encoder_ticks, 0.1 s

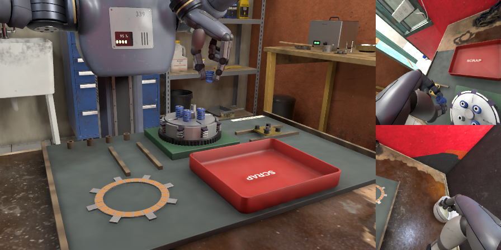R joints 107 70 -69 118 -103 106 -117, 461 -346 297, 0 0 -100, 92 -39 0, 96, tips 15 -12 123, 21 106 124, 4 106 125, -13 107 122, -28 104 102. L joints 120 19 -109 116 89 -99 139, 453 87 159, 0 0 -100, -66 -75 0, 7, tips 15 -29 124, 17 -57 126, 6 -45 64, -10 -42 56, -22 -41 51. Torso joints 529. Camera 1061 -232 268, -87 38 -31, 40 92 2
3268,2845,1262,3389,878,3255,718,96,15,-12,123,21,106,124,4,106,125,-13,107,122,-28,104,102,3419,2266,813,3372,3061,917,3631,7,15,-29,124,17,-57,126,6,-45,64,-10,-42,56,-22,-41,51,529

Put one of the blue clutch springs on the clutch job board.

3267,2846,1262,3389,877,3255,718,96,15,-12,123,21,106,124,4,106,125,-13,107,122,-28,104,102,3399,2336,774,3363,2993,944,3564,0,17,-38,122,18,-47,123,6,-45,64,-11,-43,55,-21,-41,51,529
